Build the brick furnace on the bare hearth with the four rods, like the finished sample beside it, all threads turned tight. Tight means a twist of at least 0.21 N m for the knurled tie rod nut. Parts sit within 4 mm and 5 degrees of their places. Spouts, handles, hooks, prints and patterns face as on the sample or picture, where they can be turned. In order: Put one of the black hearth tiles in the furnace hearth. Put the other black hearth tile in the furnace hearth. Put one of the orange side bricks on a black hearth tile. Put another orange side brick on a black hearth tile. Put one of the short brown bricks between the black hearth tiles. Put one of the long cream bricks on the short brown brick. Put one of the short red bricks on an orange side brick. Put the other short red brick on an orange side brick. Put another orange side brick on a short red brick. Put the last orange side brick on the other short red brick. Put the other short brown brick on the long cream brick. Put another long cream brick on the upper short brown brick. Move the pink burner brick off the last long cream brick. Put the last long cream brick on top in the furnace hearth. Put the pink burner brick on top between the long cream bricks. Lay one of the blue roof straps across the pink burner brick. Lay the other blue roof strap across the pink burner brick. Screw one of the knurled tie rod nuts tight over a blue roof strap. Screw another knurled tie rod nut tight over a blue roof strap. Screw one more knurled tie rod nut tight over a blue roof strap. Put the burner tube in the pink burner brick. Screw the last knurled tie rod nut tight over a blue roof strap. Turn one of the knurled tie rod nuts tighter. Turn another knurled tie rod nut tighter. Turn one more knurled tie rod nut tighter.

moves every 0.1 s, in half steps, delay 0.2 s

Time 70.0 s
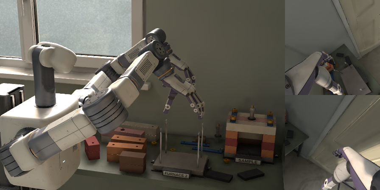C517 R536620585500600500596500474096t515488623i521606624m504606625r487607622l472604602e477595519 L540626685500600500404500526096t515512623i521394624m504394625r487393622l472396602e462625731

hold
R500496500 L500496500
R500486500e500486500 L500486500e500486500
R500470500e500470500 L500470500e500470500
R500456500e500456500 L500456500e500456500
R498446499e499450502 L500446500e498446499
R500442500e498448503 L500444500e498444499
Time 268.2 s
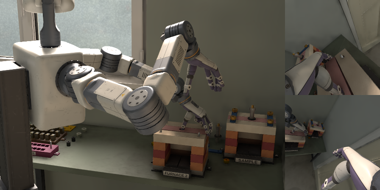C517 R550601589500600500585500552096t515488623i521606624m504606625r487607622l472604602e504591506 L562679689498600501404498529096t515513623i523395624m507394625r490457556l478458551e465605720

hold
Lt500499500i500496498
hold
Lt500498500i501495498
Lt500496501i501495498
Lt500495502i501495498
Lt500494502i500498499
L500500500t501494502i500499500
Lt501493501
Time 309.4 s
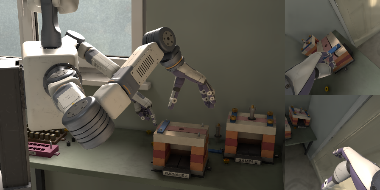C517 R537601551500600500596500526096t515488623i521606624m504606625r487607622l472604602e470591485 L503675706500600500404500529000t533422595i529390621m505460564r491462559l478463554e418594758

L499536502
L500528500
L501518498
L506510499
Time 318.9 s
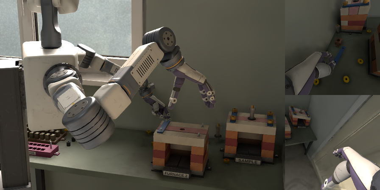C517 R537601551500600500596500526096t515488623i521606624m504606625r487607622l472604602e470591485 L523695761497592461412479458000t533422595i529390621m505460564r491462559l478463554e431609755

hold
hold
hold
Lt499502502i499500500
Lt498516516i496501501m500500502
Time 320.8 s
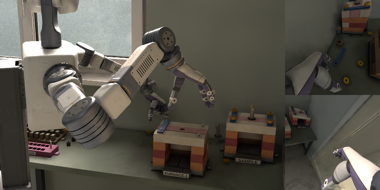C517 R537601551500600500596500526096t515488623i521606624m504606625r487607622l472604602e470591485 L524693761498593462413480455050t515499624i515411622m506456574r490460566l479461559e430607756

L553538492518468498500t501489488i501505495e562504478
L553538492517466499500t500494493i500502499
L553538492516466498500i500503499
L553540492516464498500t500499499i500501499
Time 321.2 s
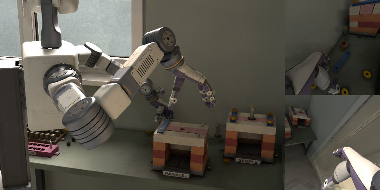C517 R537601551500600500596500526096t515488623i521606624m504606625r487607622l472604602e470591485 L533700760506596471423486437029t516484609i516425608m506456574r490460566l479461559e441608753

L554540490517464499500t501494498i501505498m500500498r500500498l500499499
L552540491516466501500t500499500i500501500m500500499r499500500l500499500
L549540491515470503500t501495499i501506499m500500498r500500498l500499499
L534536496511478502500t500502501i500500501m500500501r500500501l500500501
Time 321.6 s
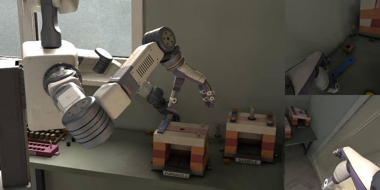C517 R537601551500600500596500526096t515488623i521606624m504606625r487607622l472604602e470591485 L544708759512598484440494420023t516480606i517427607m506456574r490460566l479461559e453614745

L518532498506488502500t500500501i499498501
L504522501t500501501i499497501
hold
hold
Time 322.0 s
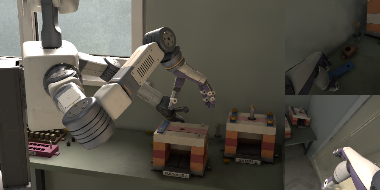C517 R537601551500600500596500526096t515488623i521606624m504606625r487607622l472604602e470591485 L551715758512599493454499411021t517479606i517429607m506456574r490460566l478461559e464622735

hold
hold
L500512500501500498500
L498526499
L498534499
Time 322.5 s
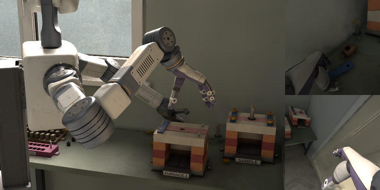C517 R537601551500600500596500526096t515488623i521606624m504606625r487607622l472604602e470591485 L551716758512599493454499411021t517478607i517428608m506456574r490460566l478461560e464623734

L500534500
L500530500
L499526497
L500514500
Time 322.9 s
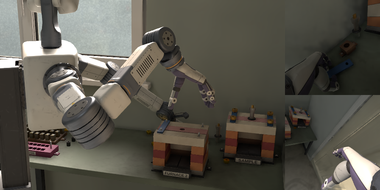C517 R537601551500600500596500526096t515488623i521606624m504606625r487607622l472604602e470591485 L551722758512599494454500411021t517478607i517428608m506456574r490460566l478461560e466627731

hold
L500504500
hold
hold
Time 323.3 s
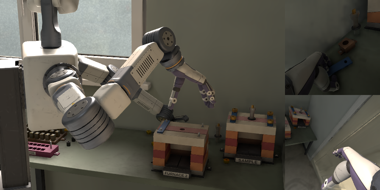C517 R537601551500600500596500526096t515488623i521606624m504606625r487607622l472604602e470591485 L551725758513599494454500411021t517478606i517428608m506456574r490460566l478461560e466630729

Lt501495500i501505500
hold
Li501505500
Li500505500
Li499500500
Lt500502500i500501500
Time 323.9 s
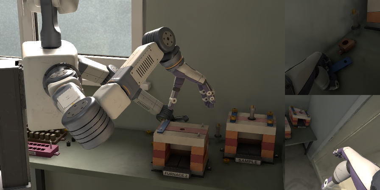C517 R537601551500600500596500526096t515488623i521606624m504606625r487607622l472604602e470591485 L551725758513599494454500411015t517475606i518432608m506456574r490460566l478461560e466630729

Lt500499499i501503498m500500499r500500499l501500499
Lt500494498i501508497m500500497r500500497l501500497
Lt500491498i501510497
Li501508497m500500497r500500497l501500497
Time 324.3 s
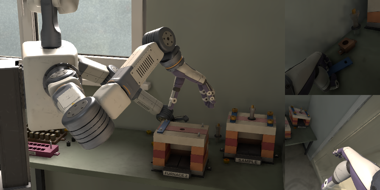C517 R537601551500600500596500526096t515488623i521606624m504606625r487607622l472604602e470591485 L551725758513599494454500411013t518474605i518435607m506456574r490460566l479461559e466630729

L500496500t501491498i502509497m500500497r500500497l501500498
L500486500m500500497r500500497l501500498e500482512
L502476501t500493497m500500497r500500497l500500498
L503468499t500494497i501507496m500500497r500500497l500500498
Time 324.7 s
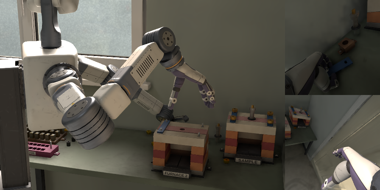C517 R537601551500600500596500526096t515488623i521606624m504606625r487607622l472604602e470591485 L551725757512599494454500411011t518472607i518436608m506456569r490460562l479461556e466630729

L502462494501504498500t500493497i501508496m500500497l500500498
L502452487500508500500t500494497m500500497r500499498l500499498
L504434479500512500500t500493497i501509496m500500497
L508416467500518500500t500492496i501510495m500499498r499499498l500499499e481440540
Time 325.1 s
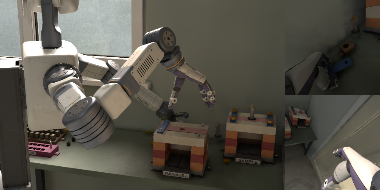C517 R537601551500600500596500526096t515488623i521606624m504606625r487607622l472604602e470591485 L551720757513599494453501412011t518472607i518436608m506456566r490460559l479461553e465625733

L512400456500526500500r499499499l500499499e479430539
L512394448500530500500m500499499
L511396443499532502500r500498499l500499499
L514400435499536502500
